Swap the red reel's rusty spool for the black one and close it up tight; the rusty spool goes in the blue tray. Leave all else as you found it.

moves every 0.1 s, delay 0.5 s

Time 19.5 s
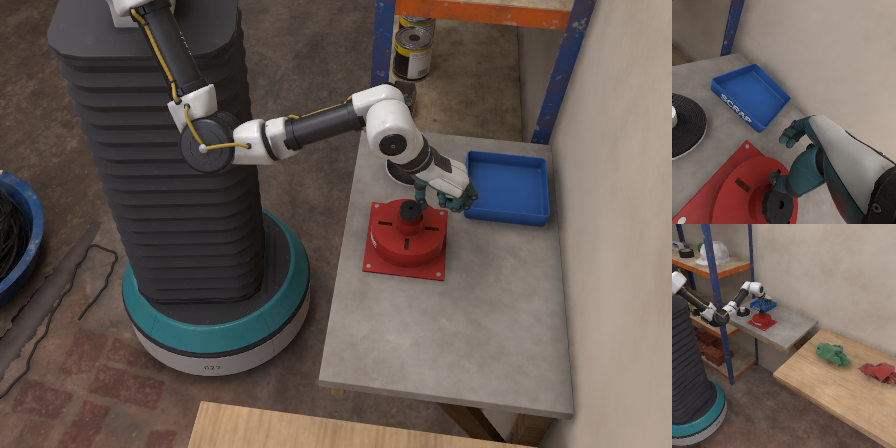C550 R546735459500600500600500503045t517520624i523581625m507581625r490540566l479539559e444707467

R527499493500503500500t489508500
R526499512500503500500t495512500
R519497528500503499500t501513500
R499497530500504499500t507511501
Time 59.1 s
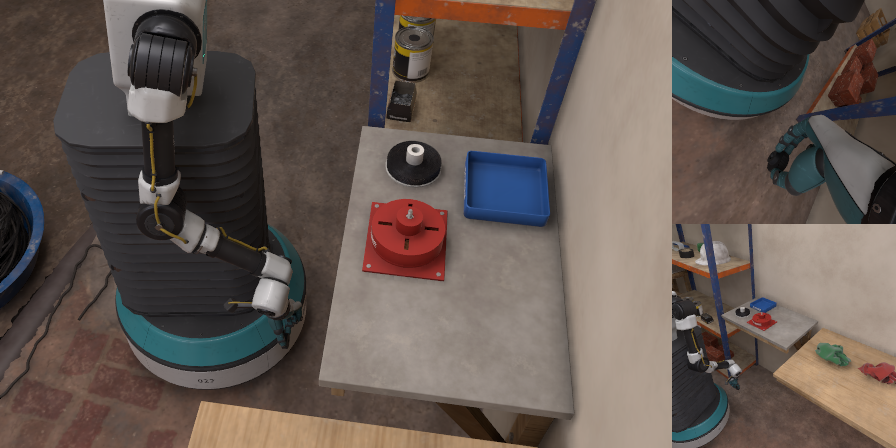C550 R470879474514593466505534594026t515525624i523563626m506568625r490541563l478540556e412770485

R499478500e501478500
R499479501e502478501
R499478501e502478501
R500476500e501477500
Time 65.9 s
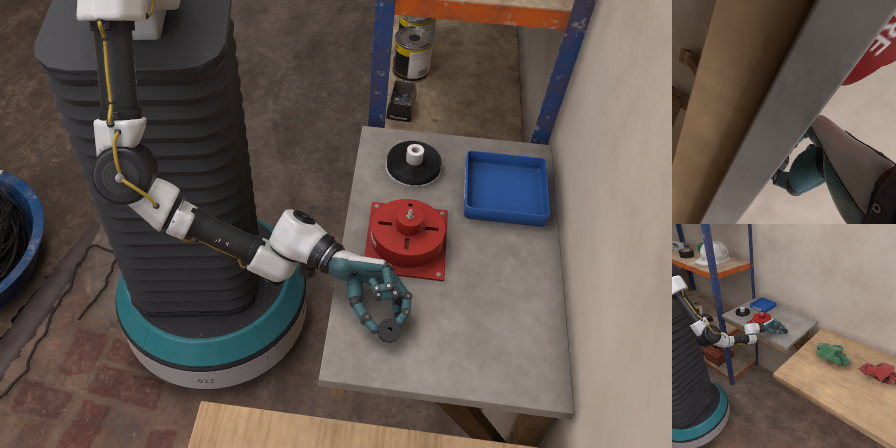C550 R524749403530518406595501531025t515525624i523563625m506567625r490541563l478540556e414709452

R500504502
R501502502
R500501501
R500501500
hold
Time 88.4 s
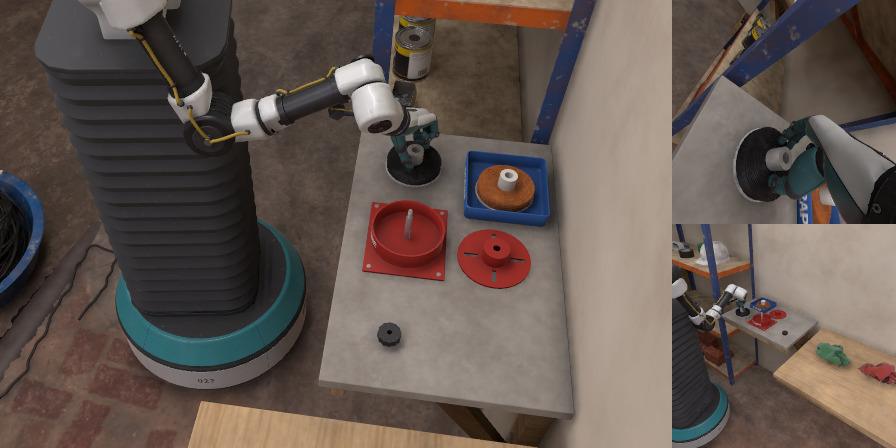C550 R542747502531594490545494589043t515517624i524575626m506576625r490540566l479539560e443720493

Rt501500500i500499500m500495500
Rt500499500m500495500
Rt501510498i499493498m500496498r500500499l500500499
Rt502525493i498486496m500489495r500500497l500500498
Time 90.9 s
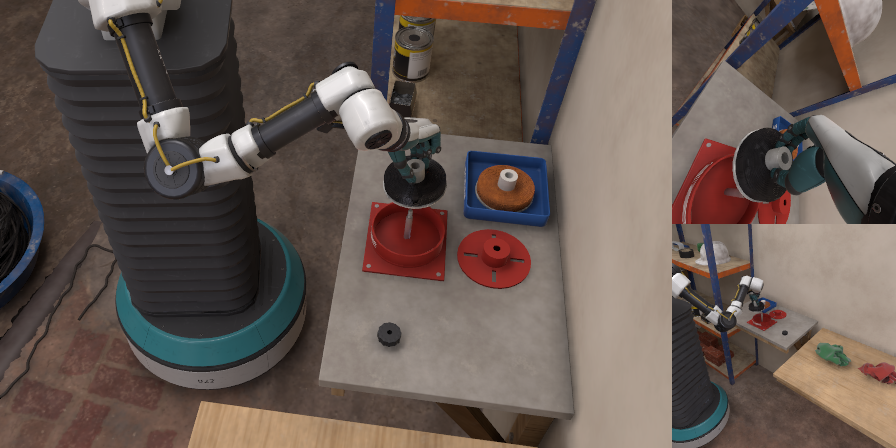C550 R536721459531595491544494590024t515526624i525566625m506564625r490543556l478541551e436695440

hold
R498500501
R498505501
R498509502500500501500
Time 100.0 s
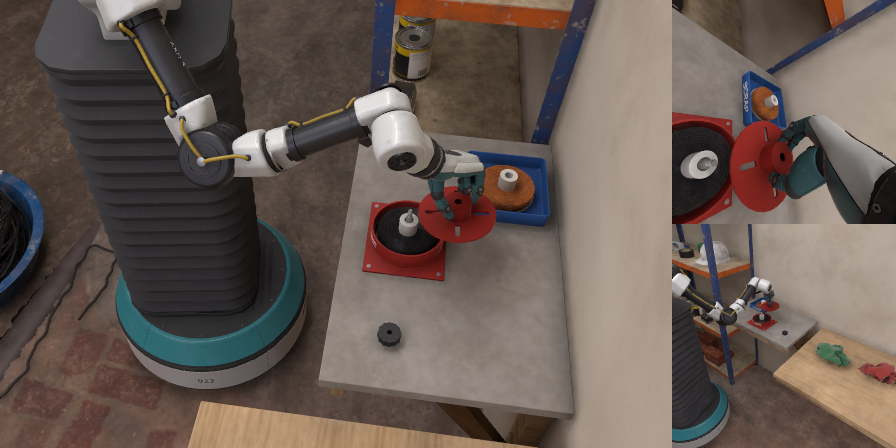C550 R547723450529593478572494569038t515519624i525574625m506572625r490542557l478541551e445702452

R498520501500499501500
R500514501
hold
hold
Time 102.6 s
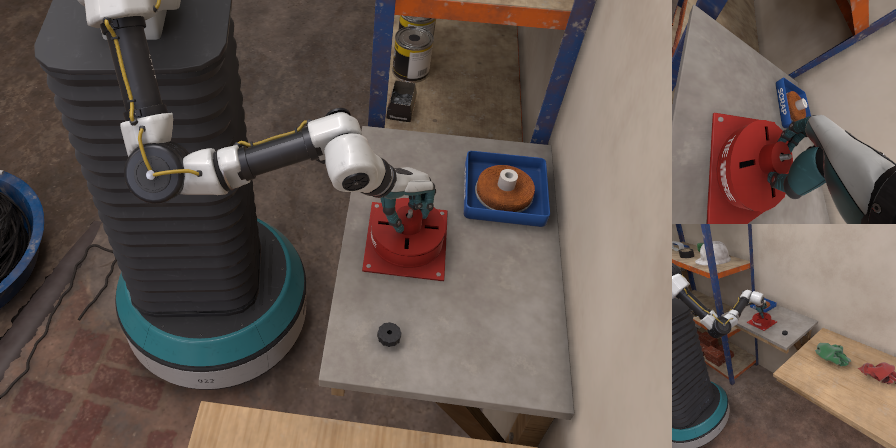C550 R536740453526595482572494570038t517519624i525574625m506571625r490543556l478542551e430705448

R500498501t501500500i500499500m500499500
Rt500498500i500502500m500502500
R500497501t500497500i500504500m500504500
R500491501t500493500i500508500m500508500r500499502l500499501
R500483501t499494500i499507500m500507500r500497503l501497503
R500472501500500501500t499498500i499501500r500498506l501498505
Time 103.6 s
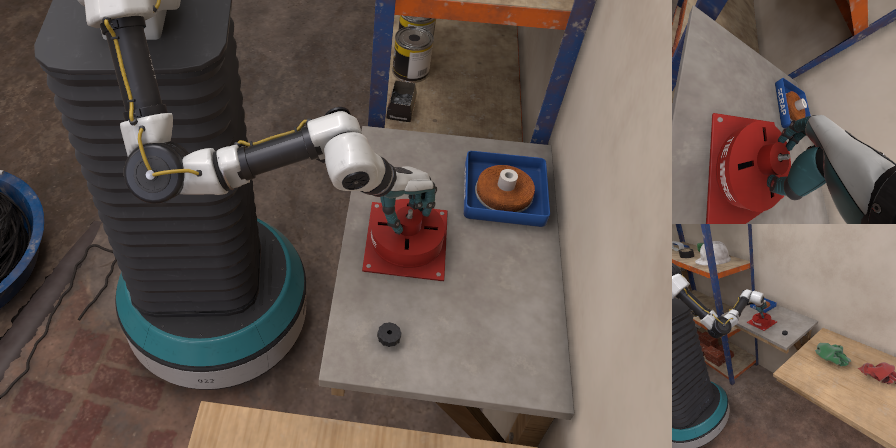C550 R536736453525595481572494570055t516511624i524583625m506580625r490540558l478540553e430704447

R491503454505507506500r500500502l500500503
R490511447506508506500r500500502
R490514447507508506500r500500502
R490515446507508506500
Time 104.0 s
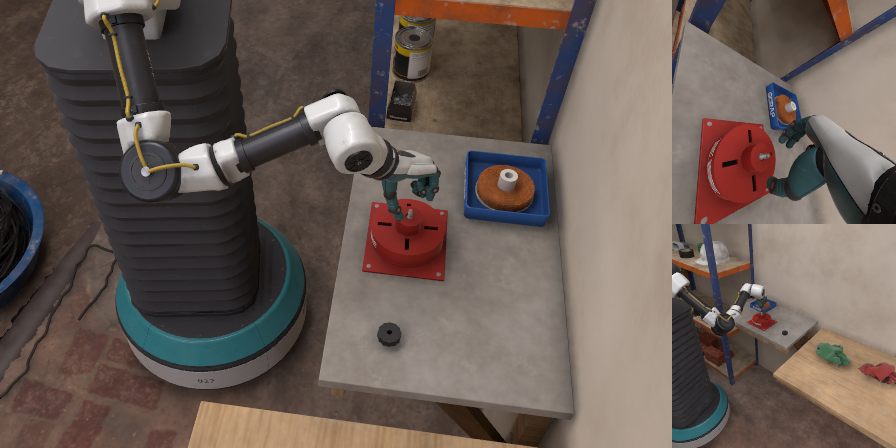C550 R535726448522596483574494568053t515513624i524580625m507581625r490540563l478539557e430696439

R490514447506508506500
R489516448505508506500l501500500
R490517452505508506500
R492517464504506505500
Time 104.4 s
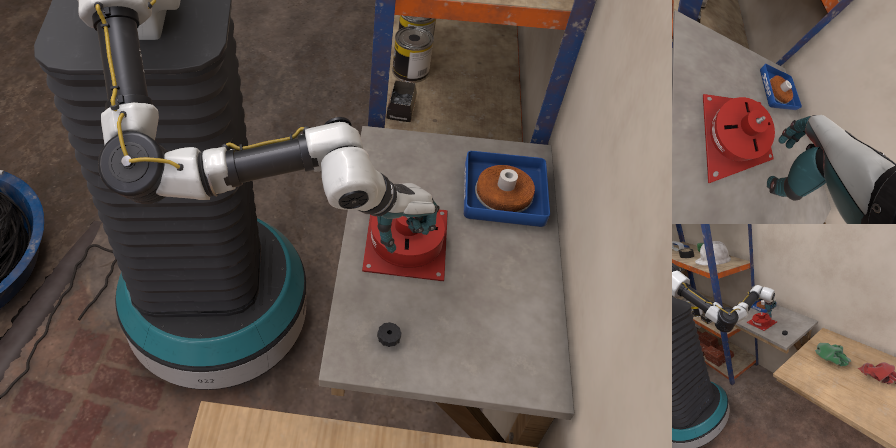C550 R531731428513599489580496560052t515513624i524580625m507581625r490540565l478539559e428684430

R495515476503504504500
R497510489
hold
hold
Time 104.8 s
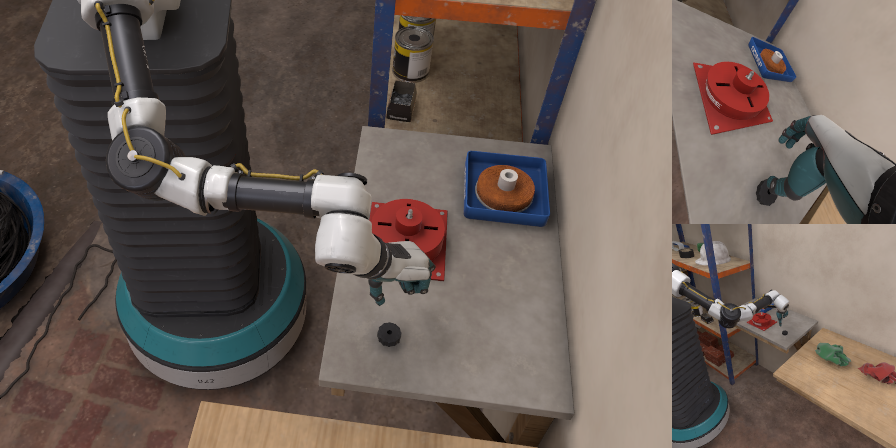C550 R527738406504600497587498549052t515513624i524580625m507581625r490540566l479539559e435683431

hold
hold
hold
hold
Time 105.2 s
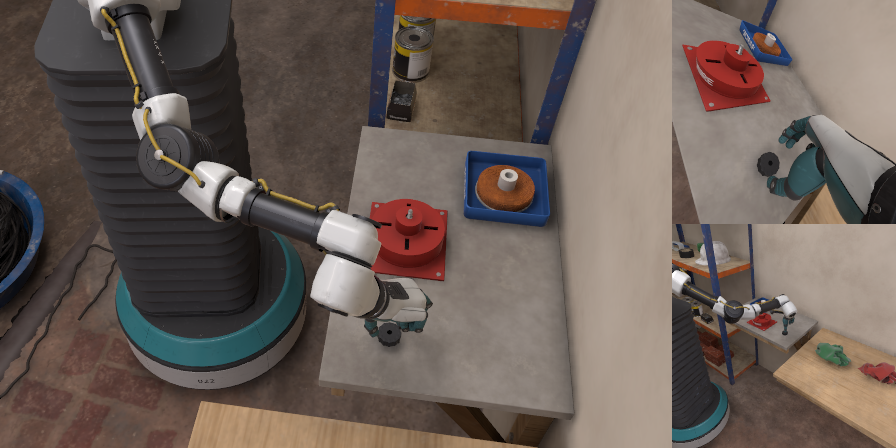C550 R526743400500600501589499546052t515513624i524580625m507581625r490540566l479539559e443683434

R498497502
hold
hold
hold
R499506502
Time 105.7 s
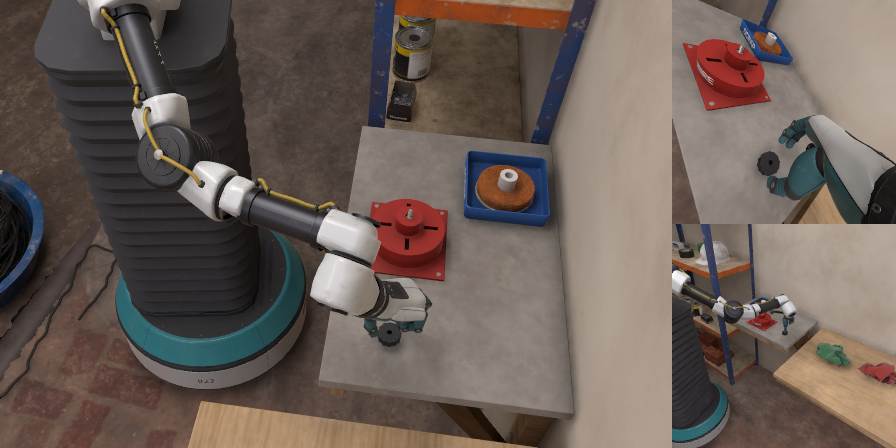C550 R525743399500600500589500546052t515513624i524580625m507581625r490540566l479539559e442683434

R499514502
R499517502
R499515502
R499512502
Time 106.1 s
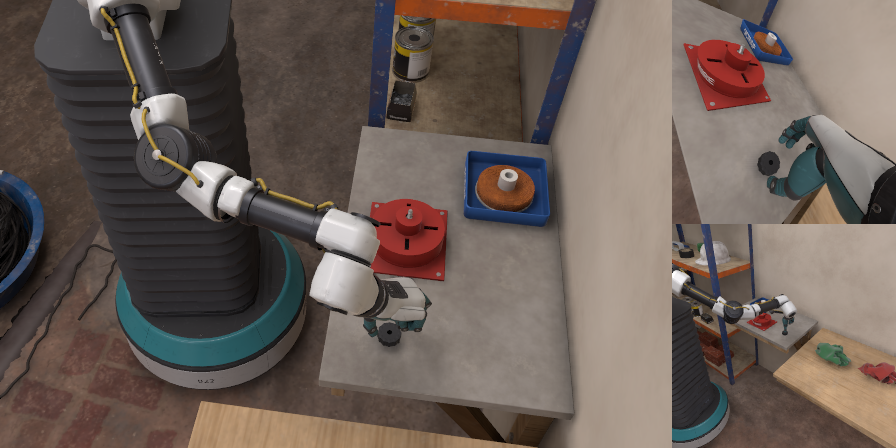C550 R525743399500600500589500546052t515513624i524580625m507581625r490540566l479539559e442683434

R499508502
R498503502
hold
hold
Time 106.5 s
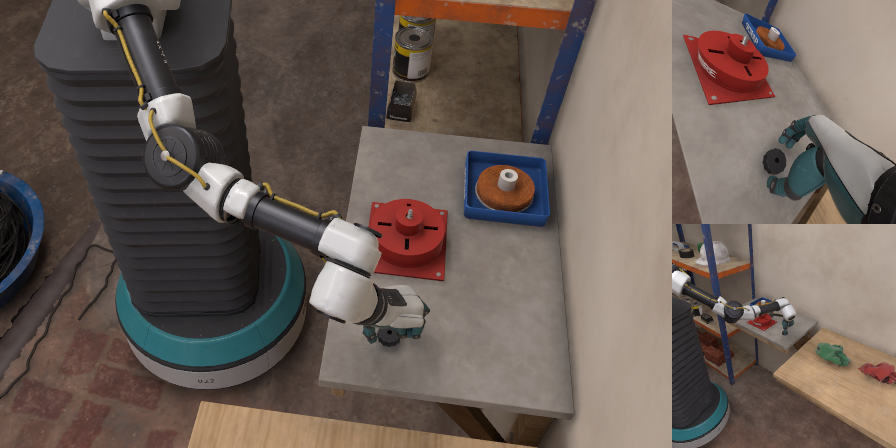C550 R525750400500600500589500546052t515513624i524580625m507581625r490540566l479539559e445685437

hold
R499498501t500506500i500494500m500494500
Rt500512500i500488500m500488500
Rt500512500i500488500m500488500
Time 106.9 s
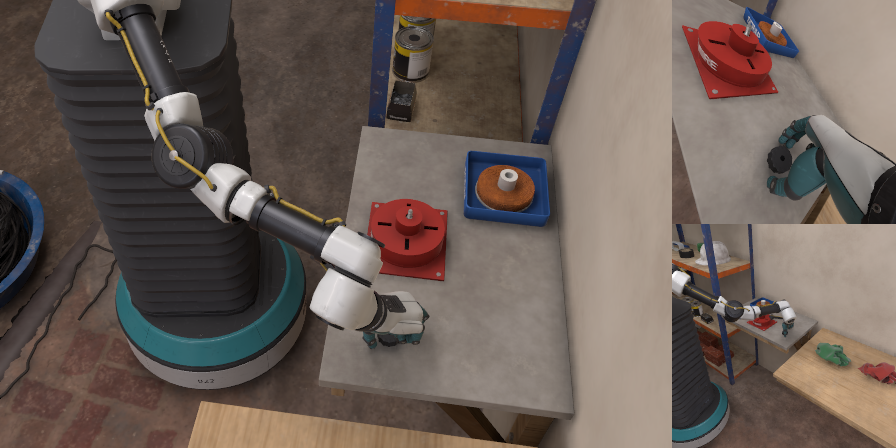C550 R525753400500600500589500546052t515513624i524580625m507581625r490540566l479539559e447686438

Rt500511500i500487500m500487500
Rt500499500i500498500m500499500
Rt501515496i499493498m499495497r500500499l500500499
R498498501t503531489i498487495m499489494r500500497l500500497
Rt504539484i497481493m499484492
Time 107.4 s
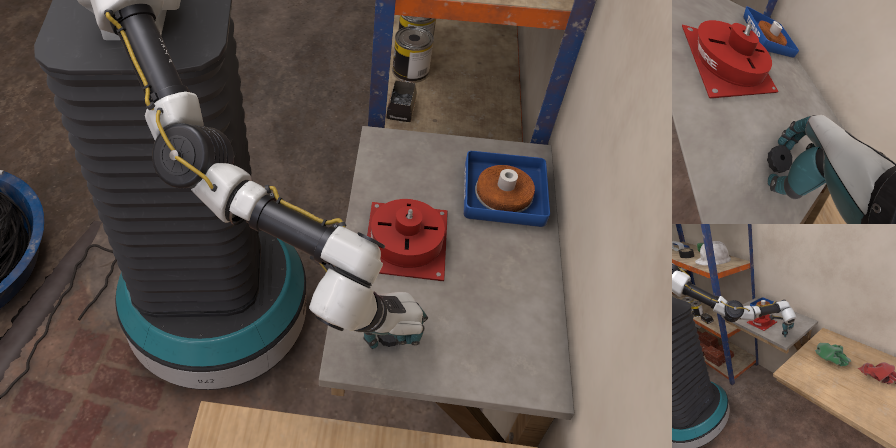C550 R525753399500600500589500546036t515521625i524572626m507572626r490540566l479539559e447686438

R499496502t504536485r500500497l501500497
R499491503t504537485i497477493m499481493r500500497
R498484503500499500500l501501498
R498473505500496500500m500482493r500500497l500500498
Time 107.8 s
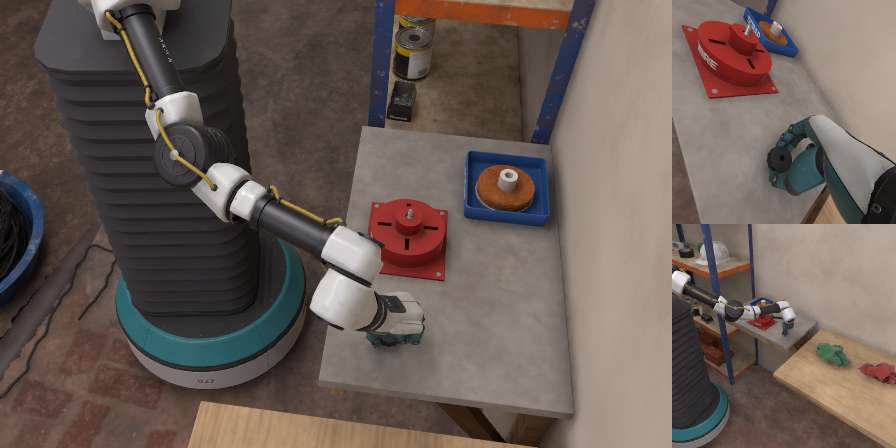C550 R525753399500600500589500546030t515523624i524569626m506568625r490540565l479539559e448686438

R500464509500493500500t503534487i497479493m501485494l500500498
R502461518500490500500t502527491i497483495m501489496r500501497l500500498
R504465528500489500500t503529490i497482494m500488495l500501498
R506472539500488500500t503527491i497483495m500488495
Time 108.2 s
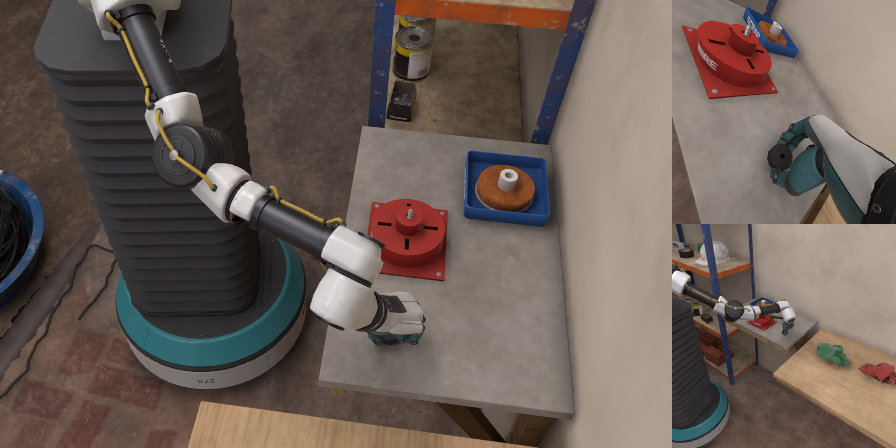C550 R525750400500600500588500547028t515525624i525569626m505567625r490540561l479540555e446685437

R509479548500487500500r500501499l500501499
R510485553500487500500t503531489i496481494m500486494l500501499
R510488555501487500500t503530490i496482495m500487495r499501499
R510490555501487500500t503527491i497483495m500488495r499501499l500501499
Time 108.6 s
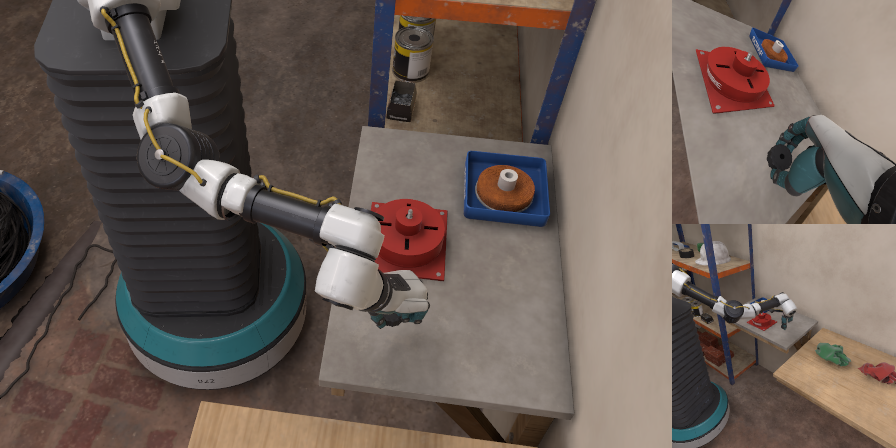C550 R526738404500600500583500556028t515525624i525569626m506567625r490540558l479540553e441682433

R510491553500487500500
R510492550500487500500r500502499
R509495546500489501500
R506500534500492500500
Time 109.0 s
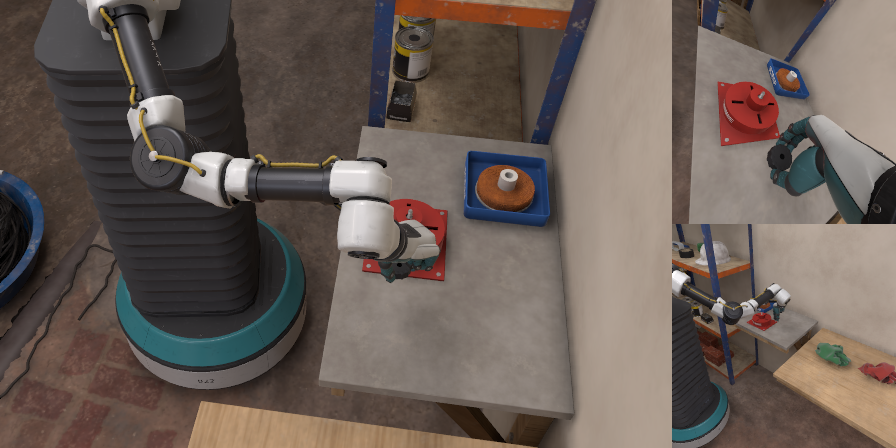C550 R531730427500600500569500572028t515524624i524569626m506567625r490541557l478541551e441686435

R503504522501496500500
R500503510501498500500
hold
hold
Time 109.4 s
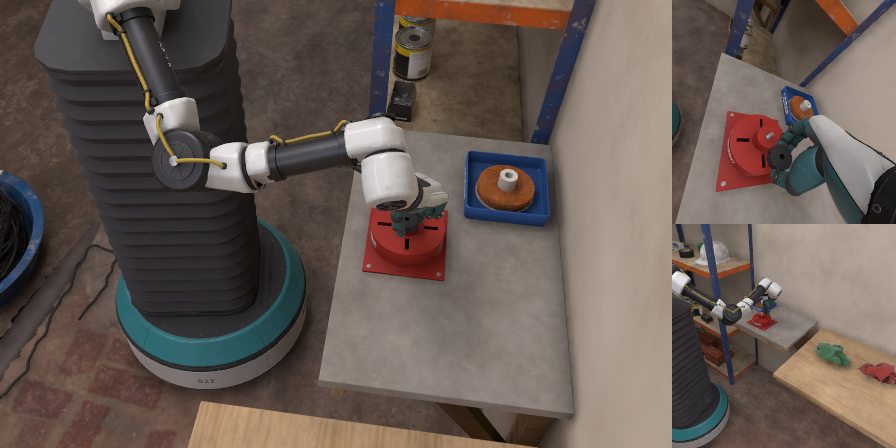C550 R534727445500600500557500582029t515524624i525569626m507567625r490543556l478542551e448693445

hold
hold
R500501501
R500504500
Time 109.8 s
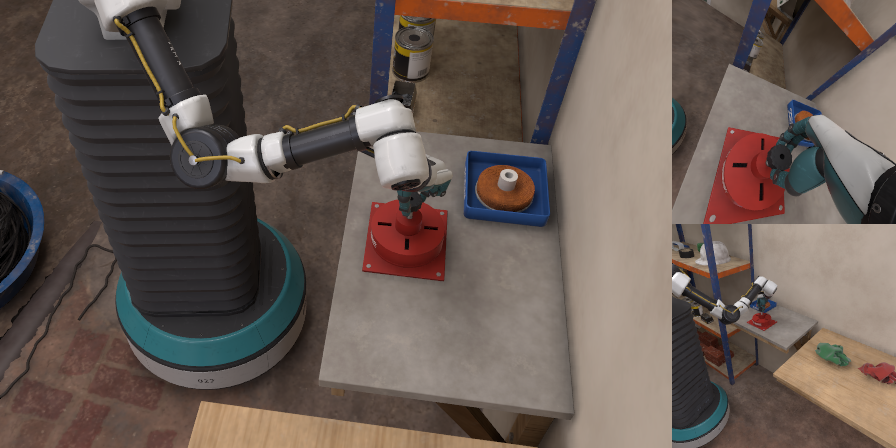C550 R536729453500600500552500586029t515524624i525569626m507567625r490543555l478542550e450696448

R500506500
R499507501
R499507501
R499506501499504500500
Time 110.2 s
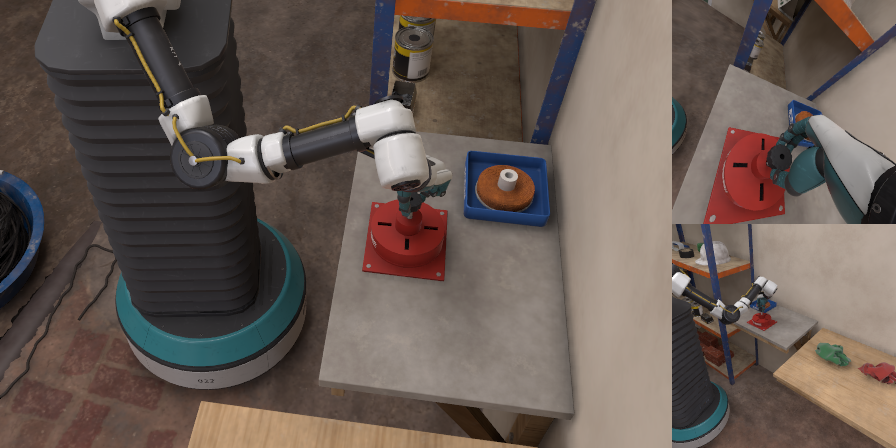C550 R536729453500600500552500586029t515524624i525569626m507567625r490543555l478542550e450696449

R499503501499520500500
R499500501499538500500
R498499500500548500500t504531489i497481494m499487495
R499499501500550499500t505535487i496480493m499485495
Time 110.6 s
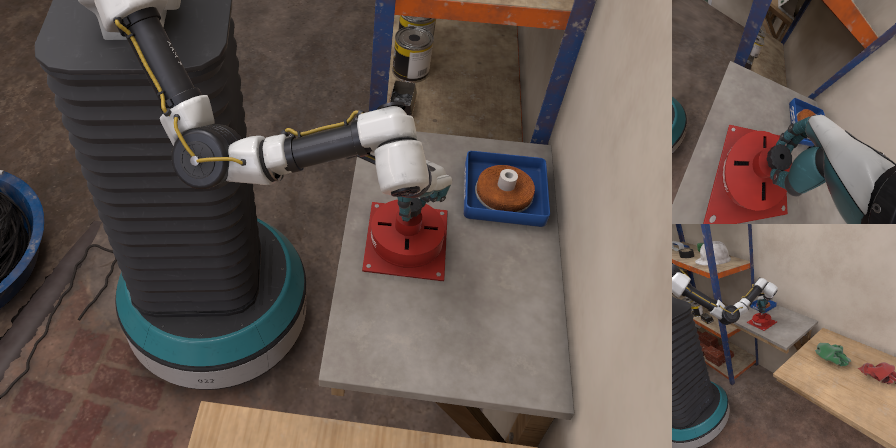C550 R536733453500600501552500586029t515524624i525569626m507567625r490543555l478542550e450697450

R499499502500551499500t506538484i496477492m499483493
R500499502500553500500
R500499502500547500500
R501498502499527500500
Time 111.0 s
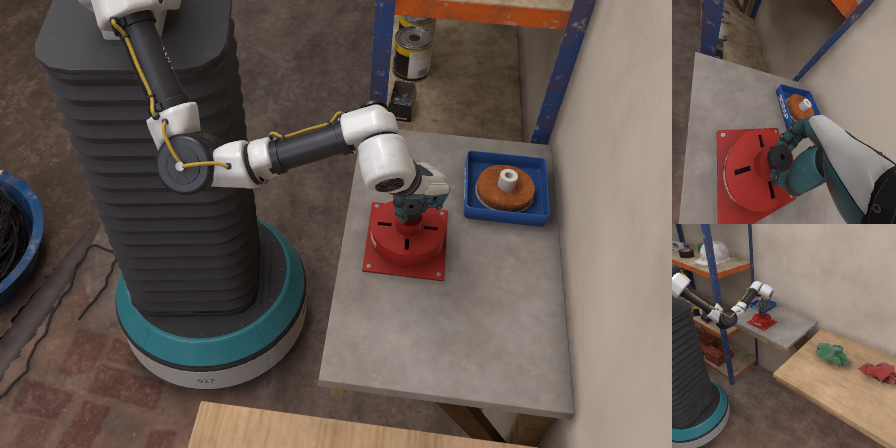C550 R536734453500600500588500547028t515524624i525569626m506567625r490543555l478542550e440701448

hold
hold
Rt506534488i497481494m500487495
Rt502515497i499492498m500494498
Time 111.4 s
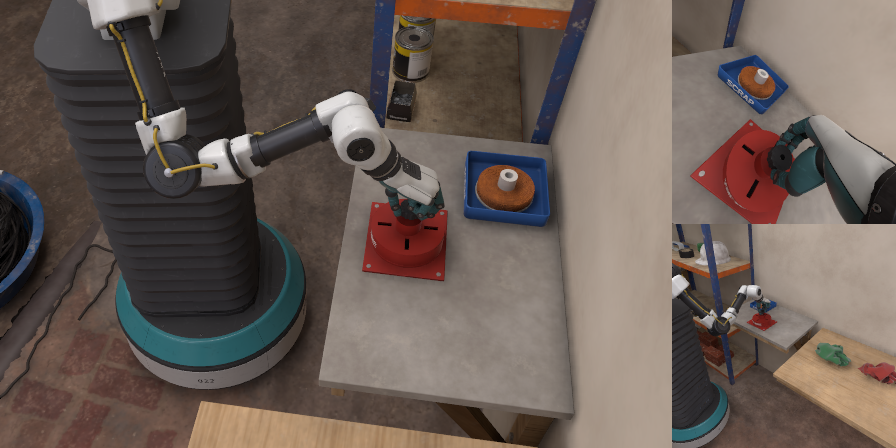C550 R536734453500600501598500481028t514524624i524568625m505566625r490543555l478542550e436711459

Rt500499500i500501500m500501500
Rt500498500i500503500m500503500
Rt500496499i500505500m500505500
Rt501489499i500513500m500514500r500498504l500498503
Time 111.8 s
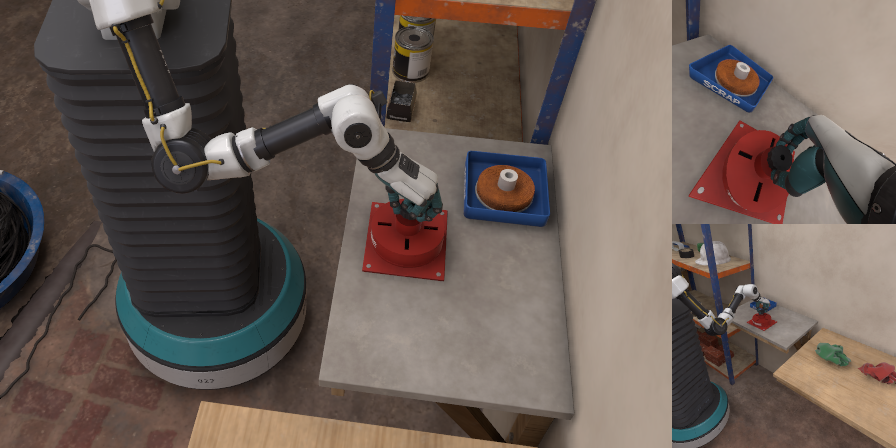C550 R536734453500600500598500479028t514524624i524568625m505566625r490543555l478542550e437712462

Ri499510500m501512500l500499503
Rt501494500i499506500m501507500r500498507l501498506
Rt501500501r500500504l501499503
Rt500502501r500500504
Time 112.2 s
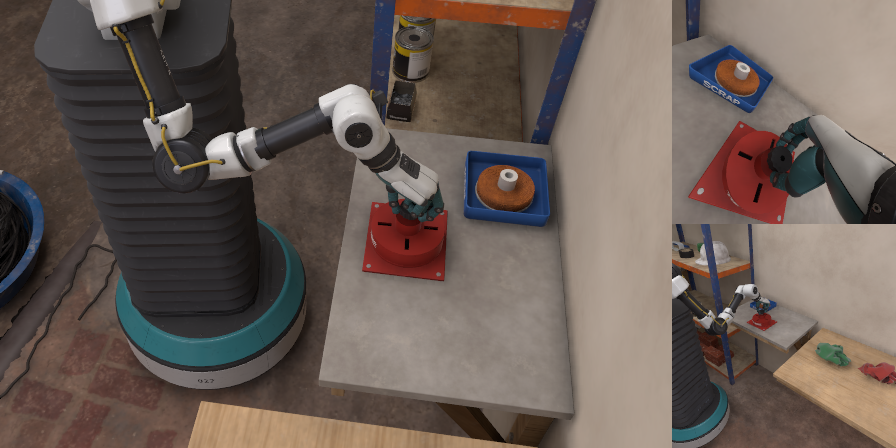C550 R536734453500600500598500479035t514520624i524571625m505569625r490543555l478542550e437712462

Rl500500502
R505499501500497500500r500500502
R511499501500493500500t500501500r500500502
R515498507500491500500l500500502
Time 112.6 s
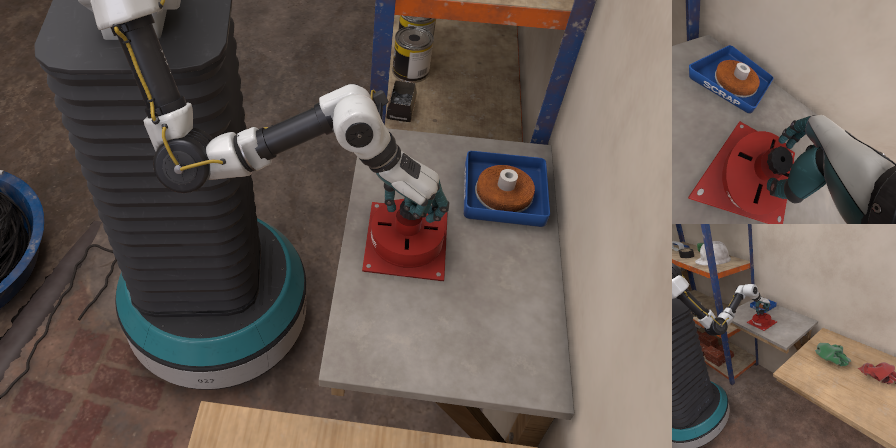C550 R536734453500600500598500479054t515511624i524581626m506580625r490541562l479540556e437712462

R517498515500491500500r500499501
R522498514500491499500t502507500
R526498505500491499500t502512500l501500501
R523498489499491499500t499516499
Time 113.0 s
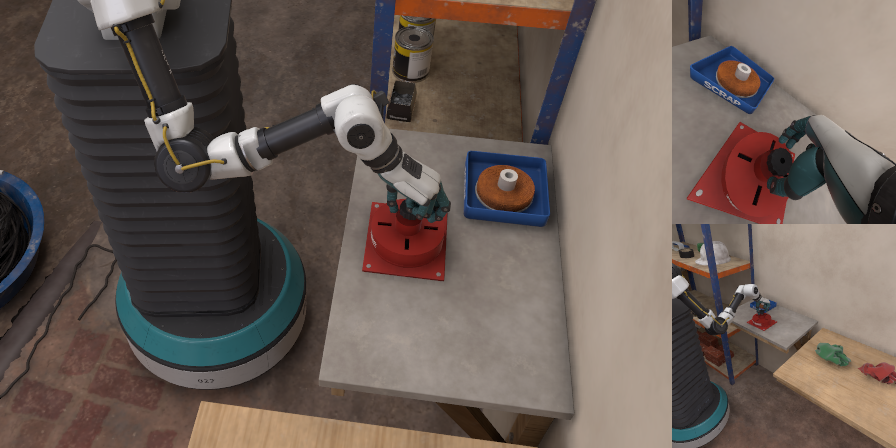C550 R539734453500600500599500485056t514509625i524581626m506580625r490541565l478540558e439712463

R515499474499491500500t494516499
R495500473499491500500t491510499
R475500483500490500500t491501500
R469498504500490499500t497496501
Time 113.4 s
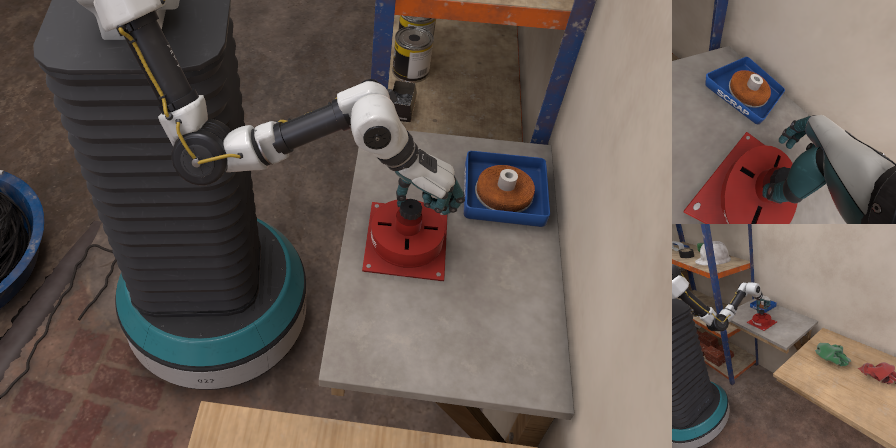C550 R547734457500600500600500498058t522507625i524581626m506580625r490540566l479539560e447711468

R475497521500491499500t499493501
R490497529500491500500t502493501
R503498531501491501500t507495501
R517498523501491500500t510501501
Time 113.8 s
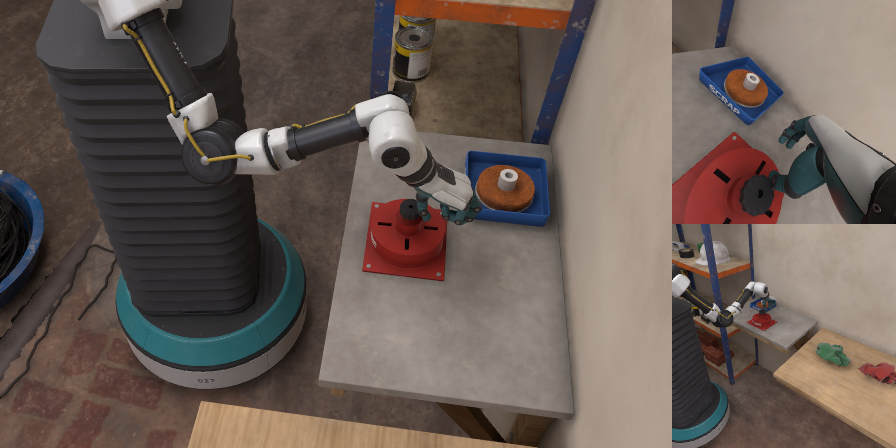C550 R546735448499600500600501509044t515522623i524581626m506580625r490540566l479539560e446706458

R526499514501491500500t509508500
R527499497500491500500t504514500
R522499481500491500500t496516500
R504499473499491499500t494510500
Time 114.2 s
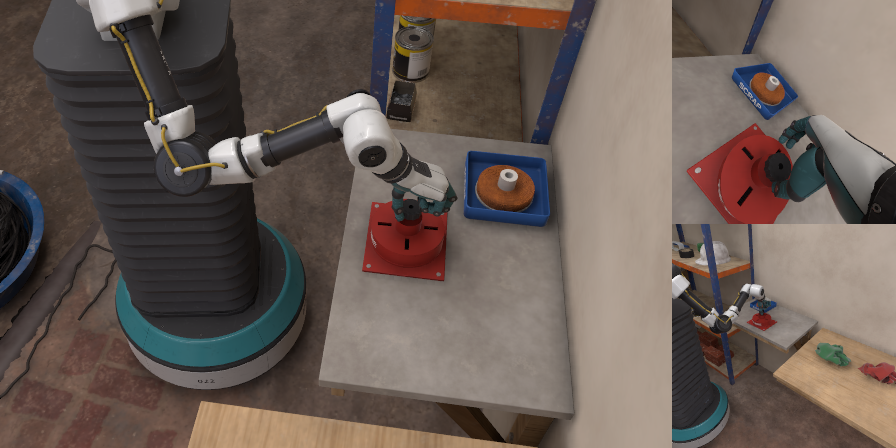C550 R540734458500600499597501524062t512503624i524581626m506580625r490540566l479539560e441709458

R483500475500490499500t492502500
R470500492500490500500t492495500
R468500509500491501500t494489501
R479499524500491500500t499487501
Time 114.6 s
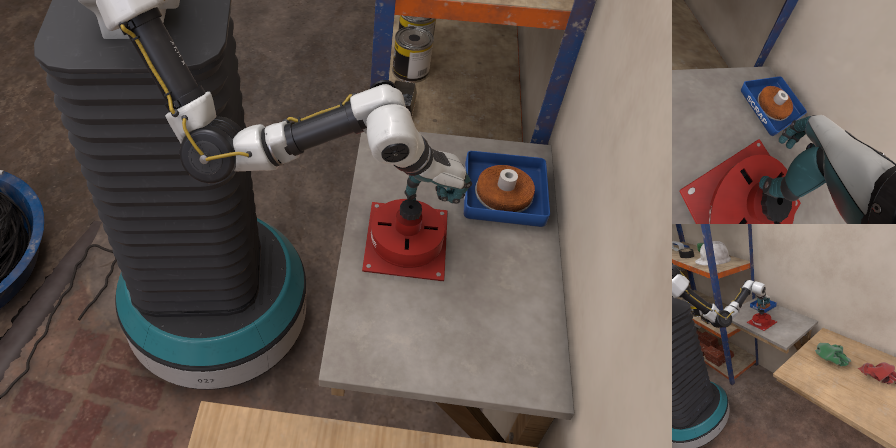C550 R549734458500600500594501534048t526517624i524581626m506580625r490540566l479539560e452706462

R492499531501491500500t506490501
R508499528501491500500t509497501
R520500521501491500500t510506501
R528500507501491500500t505512501
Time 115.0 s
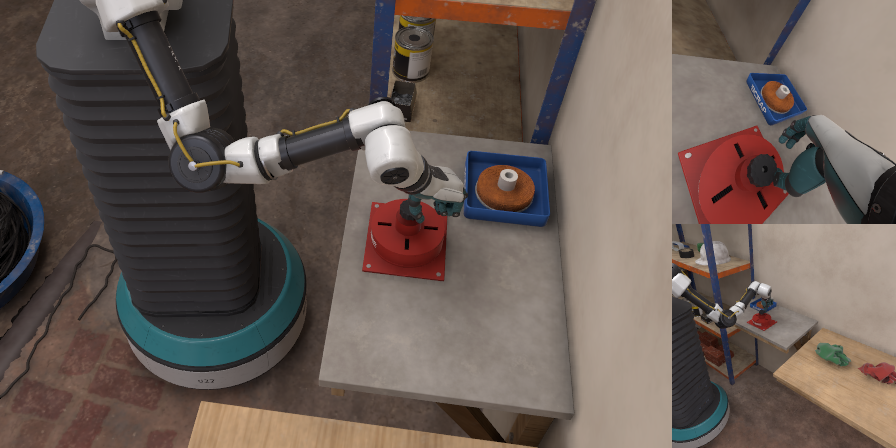C550 R540734453500600499588501548048t506517623i524581626m506580625r490540566l479539560e444703452

R529500491500491500500t498515500
R514500477499491500500t494513500
R491501470500490500500t490503500
R474501481500490500500t489497500
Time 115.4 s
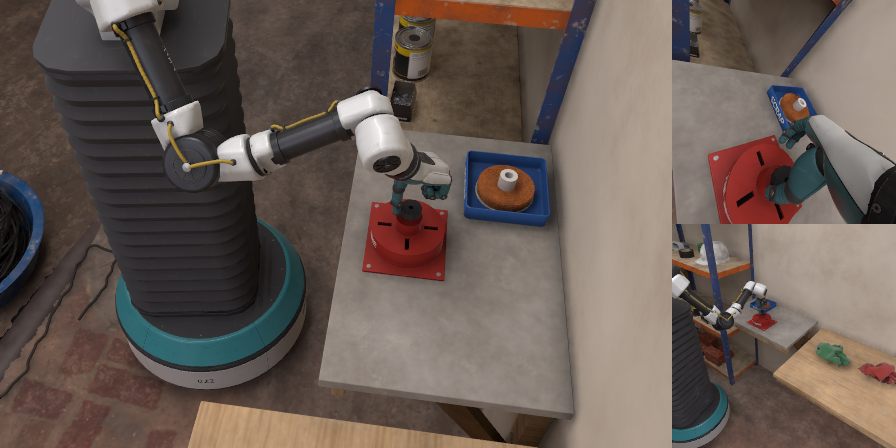C550 R541734462500600499582500558065t520500624i524581626m506580625r490540566l479539560e447706458

R466501497500490500500t491489501
R472500516500491500500t497487501
R482499526500491500500t506489502
R499499529501491500500t510497501
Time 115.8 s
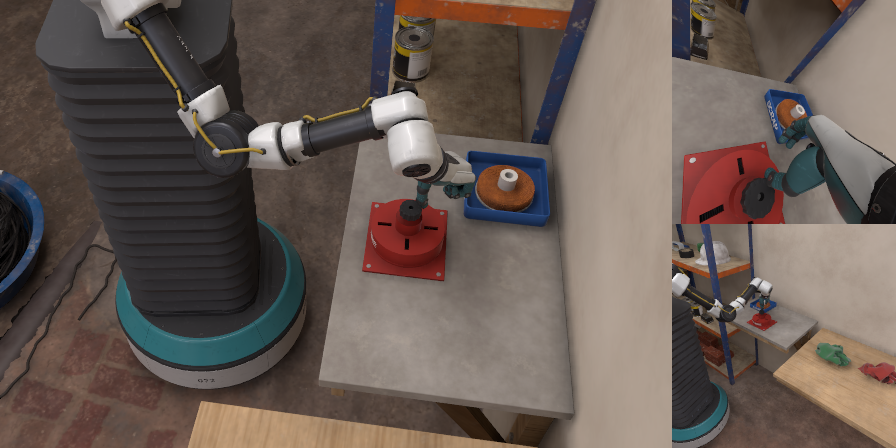C550 R547734457500600500573500568039t520527623i524581626m506580625r490540566l479539560e455700458

R512500527501491500500t512505501
R525499516501491500500t508512501
R531499501501491500500t499516500
R521499483500490500500t494515500
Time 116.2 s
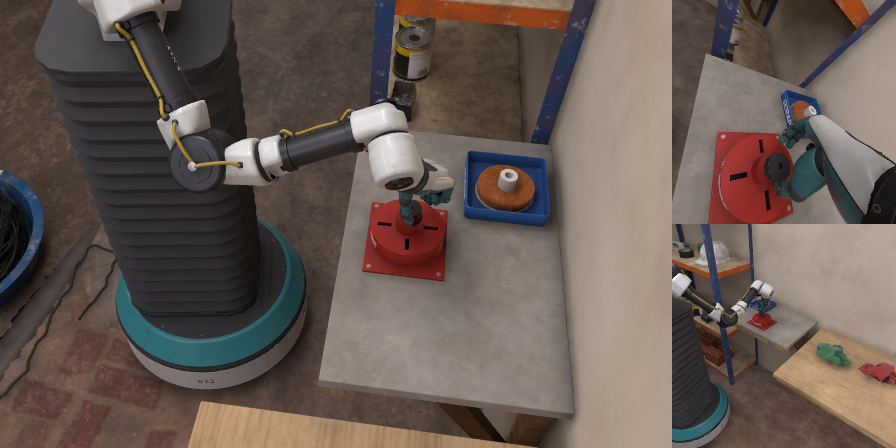C550 R537735458500600498564501577059t505506623i524581626m506580625r490540566l479539560e447702453

R502501470500490500500t489505500
R482501474500490500500t489497500
R470501486500490500500t491489501
R471499493500491500500t497486502
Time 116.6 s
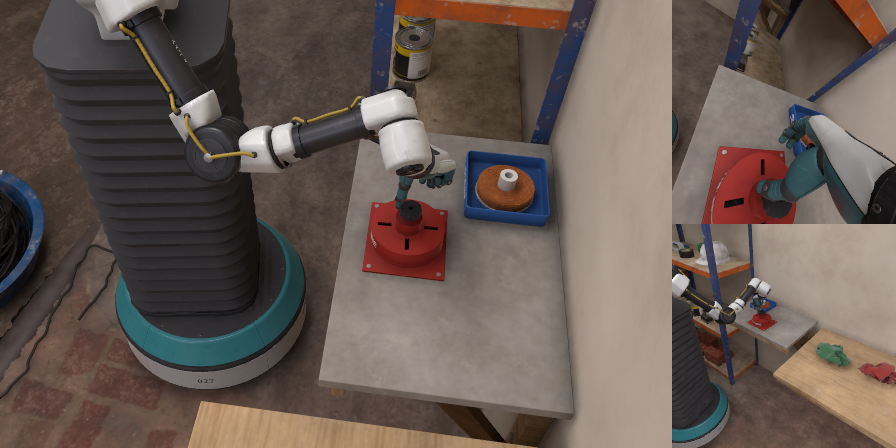C550 R545734465500600500552500585047t526518624i524581626m506580625r490540566l479539560e458701461

R480497491500491501500t505488502
R492496493500494500500t507493501
Rt505499500
Rt503502500
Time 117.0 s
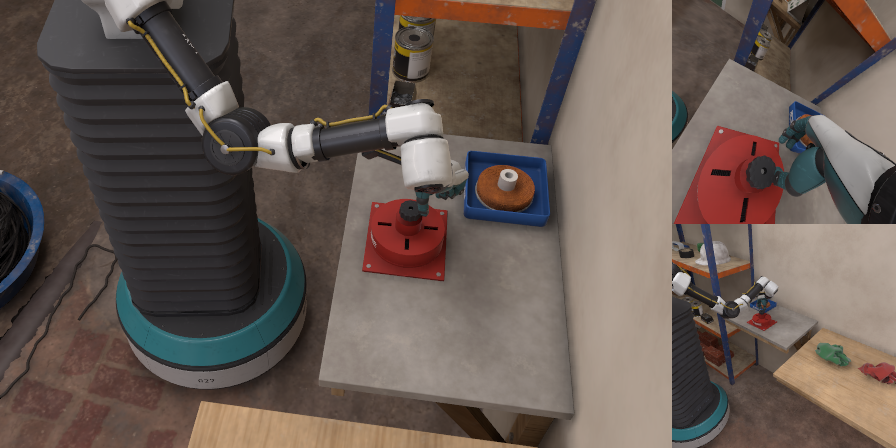C550 R541735456501600500541500591042t507523622i524581626m506580625r490540566l479539560e458697456

hold
hold
hold
hold
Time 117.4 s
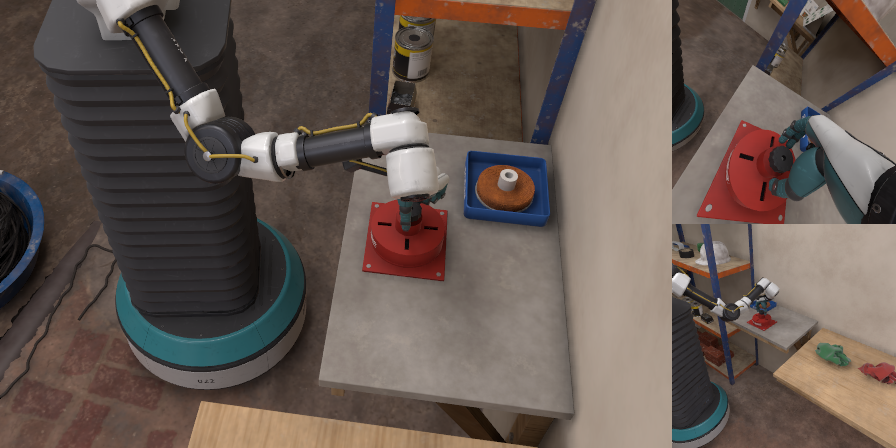C550 R536734453500600500533500594054t514511624i524581626m506580625r490540566l479539560e456696453

R498498500
hold
hold
hold
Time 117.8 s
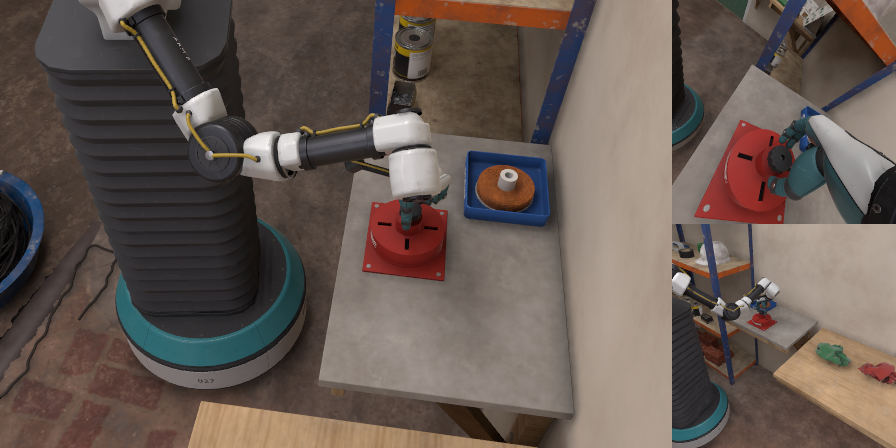C550 R536734453500600500533500594052t514513624i524581626m506580625r490540566l479539560e456696453

Rt501505500i500495500m500495500
hold
Rt500505500i500495500m500495500
Rt500504500i500494500m500495500
Rt500504500i500494500m500495500
Rt500504500i500494500m500495500
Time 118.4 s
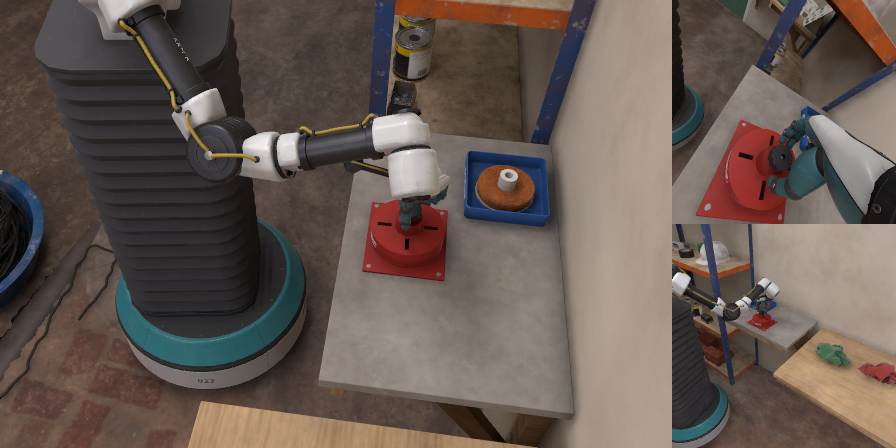C550 R536734453500600500533500594050t515514624i524580626m506579625r490540566l479539560e456696453

Rt500504500i500499500m500495500
Rt500504500m500501500
Rt500500499i500498500m500499500
Rt501512497i499491498m500493498r500500499l500500499
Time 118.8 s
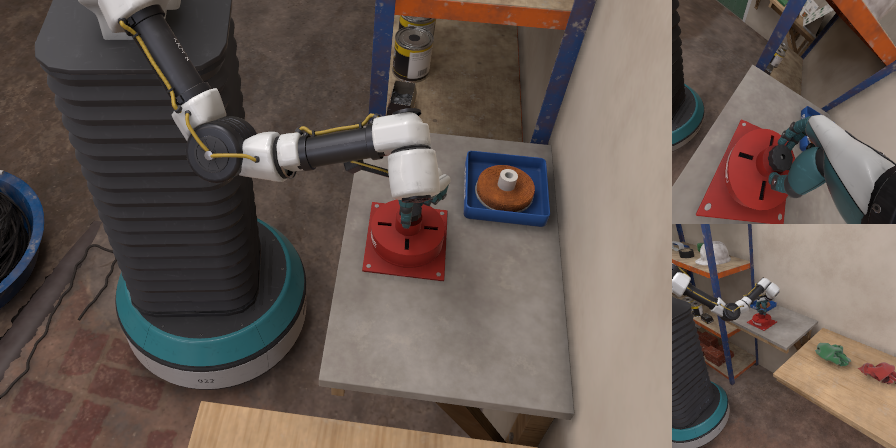C550 R536734453500600500533500594037t515520624i524572626m506572625r490540566l479539560e456696453

Rt502526492i498483496m499485495r500500497l500500497
Rt503534488i498479494m499482493
R499498501500508500500t504536486i498478493m499481492r500500497l501500497
R499499500500527500500r500500497
R498499500499544500500t505536485i497480493l501501498
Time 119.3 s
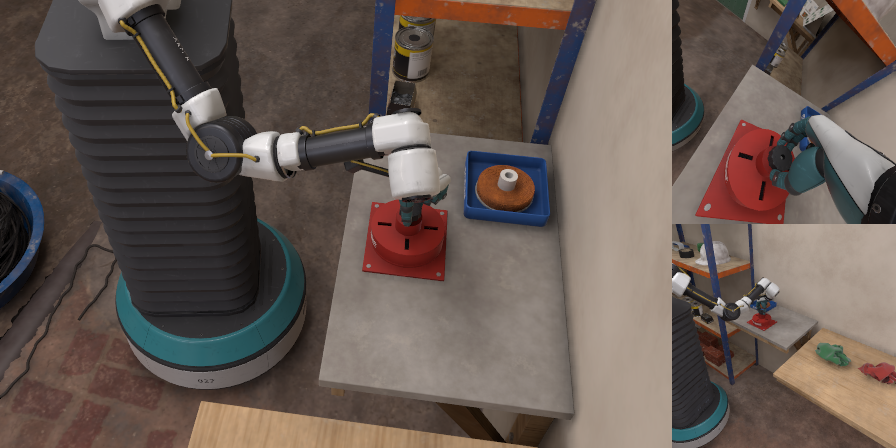C550 R536734453500600500533500594032t515524624i524571626m506570625r490540566l479539560e456696453

R498498500499551500500r500500497l500500498
R499499501500551500500
R499499501500551499500i496479493r500501497l500500498
R499498501500546499500
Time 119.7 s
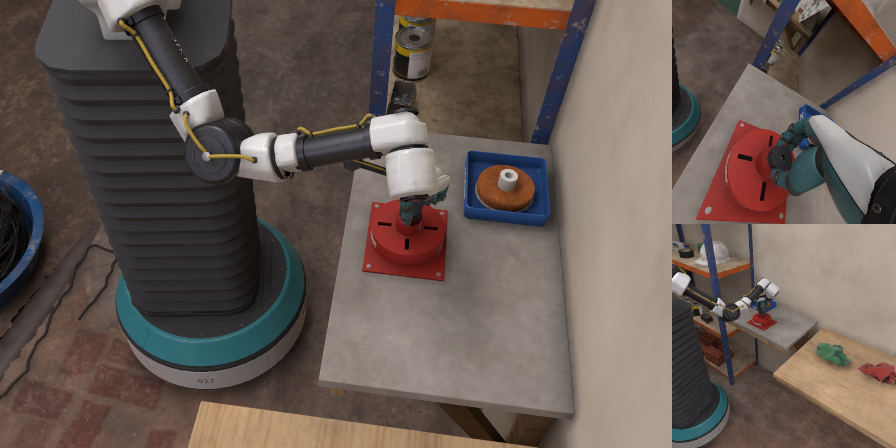C550 R536735453500600500548500588028t515525624i525569626m506568625r490540562l479540556e451697450

R500498501500528499500
Rr499501498l500501498
hold
hold
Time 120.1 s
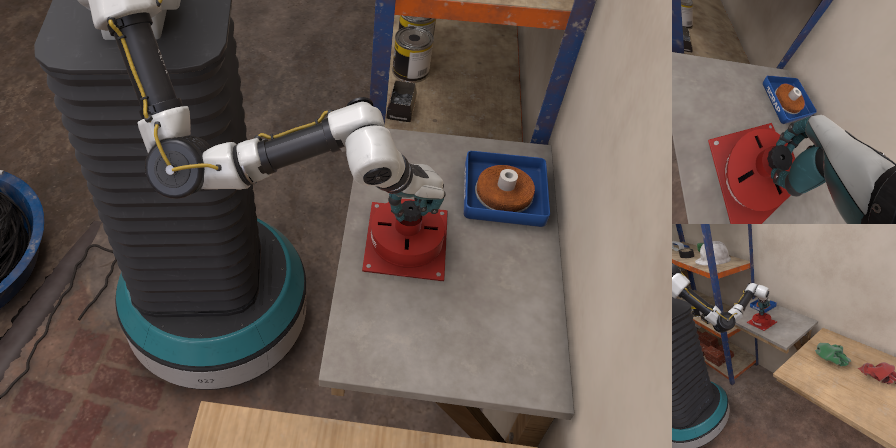C550 R535735453499600500594501534028t514525624i524569625m505568625r490540559l479540554e436704450

R500498500499522500500t509536485r500502499l500501499
R500498500499541500500
R500498500500534500500
R500498500
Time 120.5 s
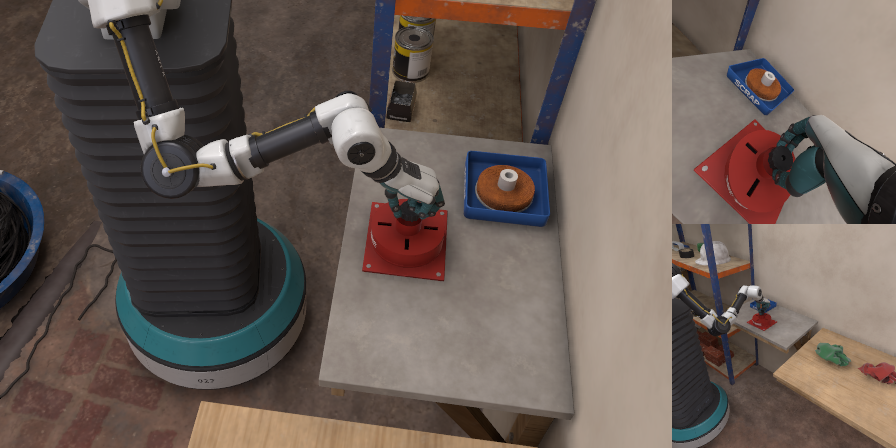C550 R535735453500600500600500510028t512525624i524569625m505569625r490541556l478541551e435708454

R500498499499503500500t513536485
hold
Rt515537485
Rt512530490i497485495m500485494
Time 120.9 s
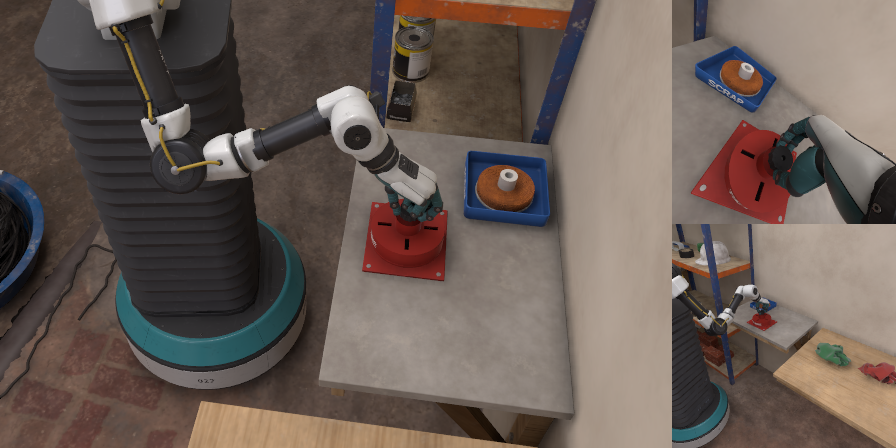C550 R536735453500600500596500471028t509525623i524568625m505569625r490543556l478542551e437714464

Rt505512497i499494498m500494498
R500497500t500499500i500501500m500501500
Rt500497500i500503500m500503500
R500496500t500496500i499505500m500505500
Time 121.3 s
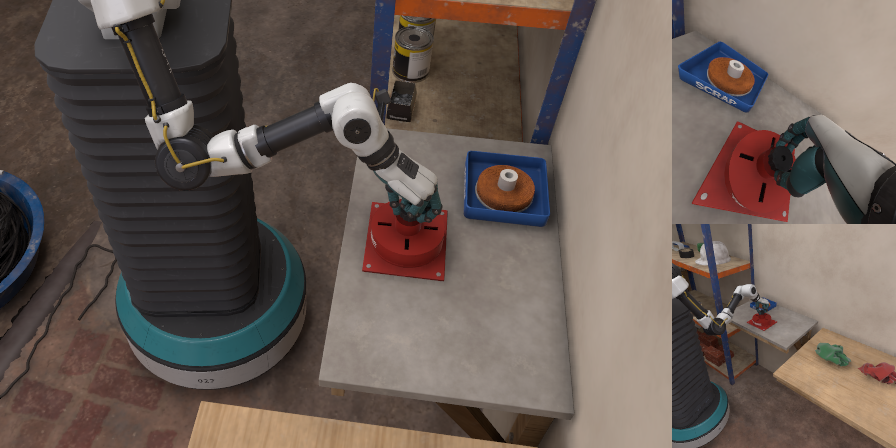C550 R536735453500600500596500470029t509524623i525568625m505568625r490543556l478542551e437714465

Rt502486500i500515500m500515500r500499502l500499501
R499496502t504479500i499520500m500520500r500498506l501498505
R499494502t505484500m501515500r500498504l500498504
R499489502i499507500r500497504l501499506
R499480501500500499500t502499500r500499505
R499471502499500497500l501500504
